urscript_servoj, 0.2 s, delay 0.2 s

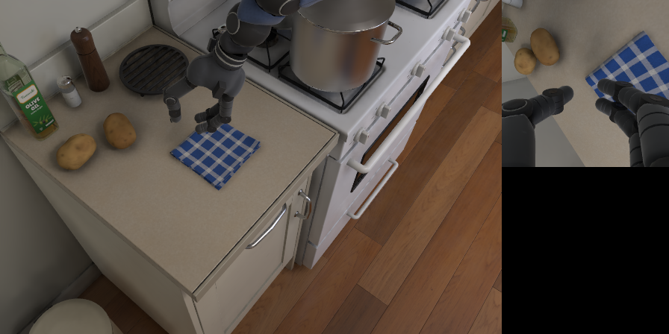R joints 107 17 -115 81 -46 8 -67, 991 67 1022, 34 33 -88, -61 -63 -48, 32, tips 0 -28 176, 15 26 178, -15 26 178. Torso joints 699. Camera 498 475 1768, 35 -44 -83, -78 -63 0
servoj([1.8598, 0.3053, -2.0040, 1.4086, -0.7993, 0.1397, -1.1664])
rq_move(201)
set_thumb([0.000, -0.028, 0.176])
set_index([0.015, 0.026, 0.178])
set_middle([-0.015, 0.026, 0.178])
set_torso([0.699])

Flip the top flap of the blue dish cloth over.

servoj([1.8321, 0.3462, -2.0116, 1.4783, -0.7774, 0.0818, -1.1627])
set_thumb([0.000, -0.029, 0.176])
set_index([0.015, 0.027, 0.178])
set_middle([-0.015, 0.027, 0.178])
